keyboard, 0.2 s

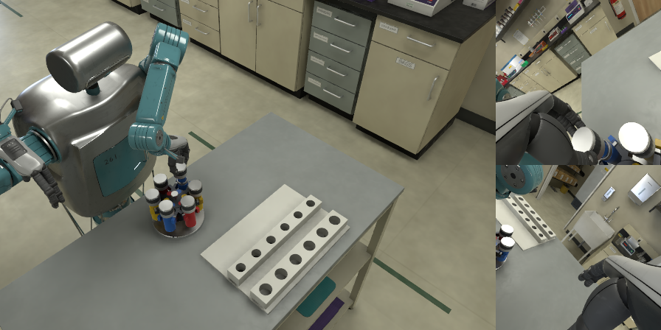R -463 694 625, 0 100 0, 82 0 -57, 96, tips 15 -12 123, 21 106 124, 4 106 125. L -195 845 850, 0 100 0, -31 0 -95, 32, tips 15 -22 124, 21 -70 125, 4 -69 125. Base. Camera 1016, 0 70 71, 100 -1 0

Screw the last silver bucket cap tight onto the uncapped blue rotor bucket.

L> x15
